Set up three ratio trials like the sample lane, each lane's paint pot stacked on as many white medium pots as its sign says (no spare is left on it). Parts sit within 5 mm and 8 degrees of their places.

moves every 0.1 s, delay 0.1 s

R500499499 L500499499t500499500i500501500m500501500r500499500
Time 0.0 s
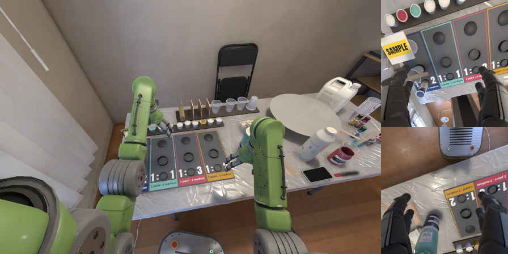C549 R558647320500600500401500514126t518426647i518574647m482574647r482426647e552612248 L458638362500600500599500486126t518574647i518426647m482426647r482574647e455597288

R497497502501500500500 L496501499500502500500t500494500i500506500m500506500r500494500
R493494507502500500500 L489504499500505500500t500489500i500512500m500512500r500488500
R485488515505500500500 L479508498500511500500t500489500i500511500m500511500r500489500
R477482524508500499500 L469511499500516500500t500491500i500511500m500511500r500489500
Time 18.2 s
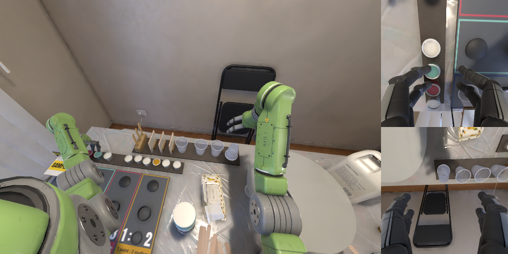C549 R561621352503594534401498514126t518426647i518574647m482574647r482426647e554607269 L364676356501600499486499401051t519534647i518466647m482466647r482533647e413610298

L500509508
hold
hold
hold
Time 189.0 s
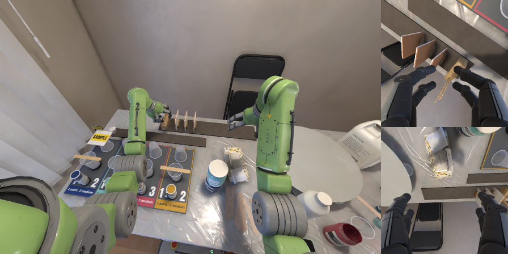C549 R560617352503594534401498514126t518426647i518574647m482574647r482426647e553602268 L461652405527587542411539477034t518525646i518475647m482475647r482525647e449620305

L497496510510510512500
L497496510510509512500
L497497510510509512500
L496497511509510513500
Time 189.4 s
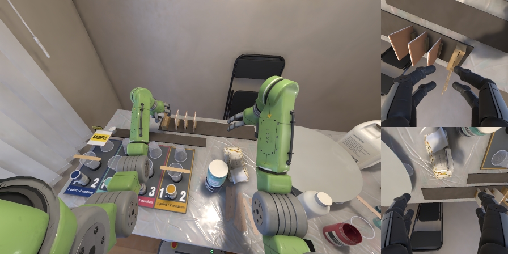C549 R560617352503594534401498514126t518426647i518574647m482574647r482426647e553602268 L459651410520585550404527492034t518525646i518475647m482475647r482525647e450621305

L496496512509510514500
L496498511509509513500
L496499511508508512500
L497500508506506510500
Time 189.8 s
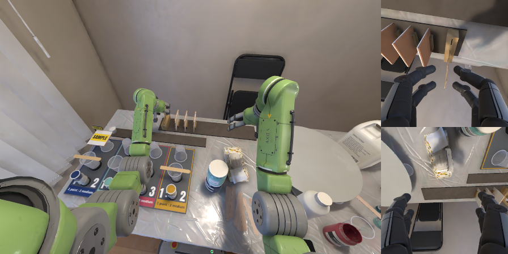C549 R560617352503594534401498514126t518426647i518574647m482574647r482426647e553602268 L457650415512581558401509508034t518525646i518475647m482475647r482525647e451622305

L499501505505504507500
hold
L500501499
L500499499500500500500
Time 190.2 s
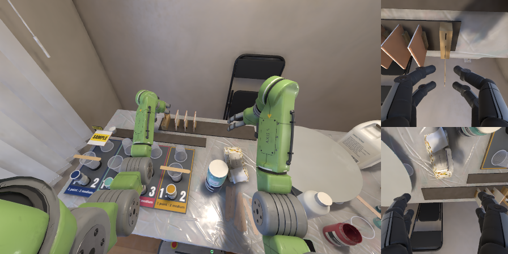C549 R560617352503594534401498514126t518426647i518574647m482574647r482426647e553602268 L456651417509579561401500514034t518525646i518475647m482475647r482525647e452623305

hold
L500500500t500497500i500503500m500503500r500497500
L501506504t500495500i500505500m500505500r500494500
L501512509i500505500m500505500
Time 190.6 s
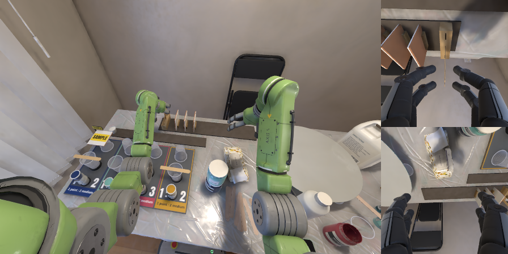C549 R560617352503594534401498514126t518426647i518574647m482574647r482426647e553602268 L457652418509579561401500514029t518522646i518477647m482478647r482523647e452622305

L501514510t500495500i500505500m500505500r500494500
L501511508t500495500i500505500m500505500r500494500
L501505504t500495500i500505500m500505500r500494500
Lt500495500i500505500m500505500r500494500
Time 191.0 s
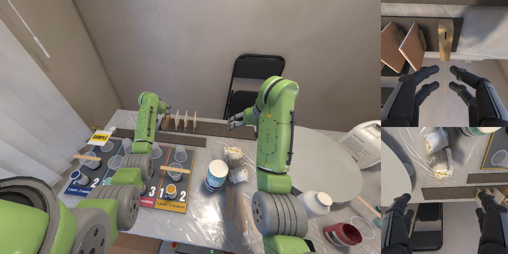C549 R560617352503594534401498514126t518426647i518574647m482574647r482426647e553602268 L457657422509579561401500514018t518516646i518482647m482483647r482516647e452621307

Lt500495500i500505500m500505500r500494500
L500499498t500495500i500505500m500505500r500494500
Lt500495500i500505500m500505500r500494500
Lt500495500i500505500m500505500r500494500
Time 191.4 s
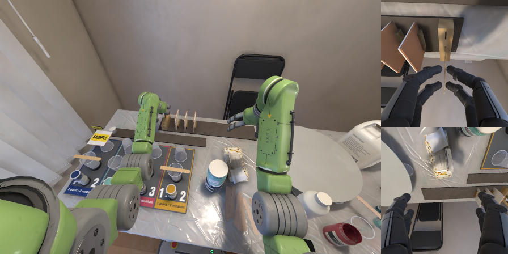C549 R560617352503594534401498514126t518426647i518574647m482574647r482426647e553602268 L457657422509579561401500514006t518510646i518488647m482489647r482509647e452621308

Lt500495500i500505500m500505500
L500498499i500505500m500505500r500498499
L500493499t500498499i500504498m500505498r500494497
L500486499t500495497i500510495m500510495r500488494
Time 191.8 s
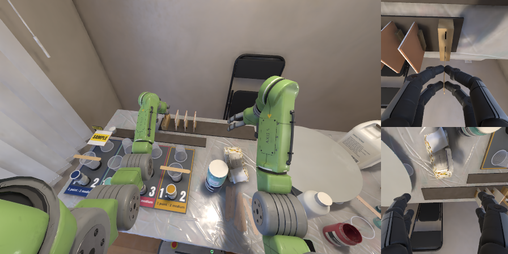C549 R560617352503594534401498514126t518426647i518574647m482574647r482426647e553602268 L457656422509579561401500514000t518506647i518492647m482492648r482507647e452621307

L500475499t500498498i500504497m500505497r500493497
L500468499
L501470499m500504498
L501479499
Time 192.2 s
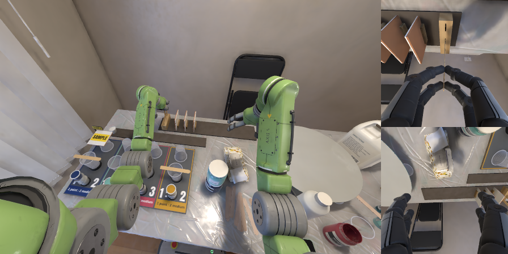C549 R560617352503594534401498514126t518426647i518574647m482574647r482426647e553602268 L457645422509579561401500514000t518506646i518493646m482492647r482506647e452618309

L500489499
hold
hold
hold
L499494496500499499500
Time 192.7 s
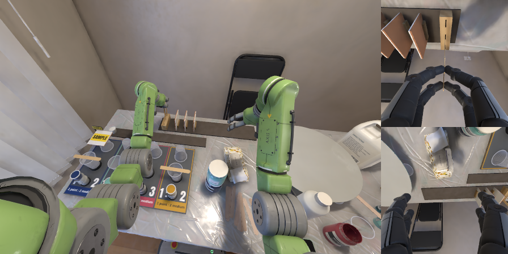C549 R560617352503594534401498514126t518426647i518574647m482574647r482426647e553602268 L457643422509579561401500514000t518506646i518493646m482491647r482506647e452617310

L498490491500499498500
L494491479498497493500
L490497468497495487500
L487501462496494483500
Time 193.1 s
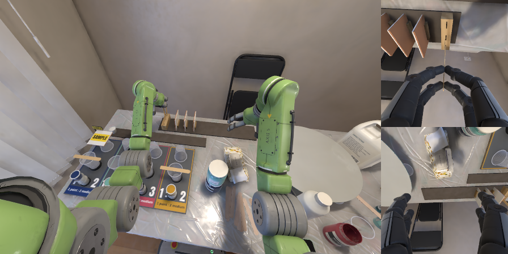C549 R560617352503594534401498514126t518426647i518574647m482574647r482426647e553602268 L456640418511579561401505512000t518506646i518493646m482491647r482506647e451618308

L486503461495493482500
L487505462494493482500
L487506462493493482500
L488506463493493482500
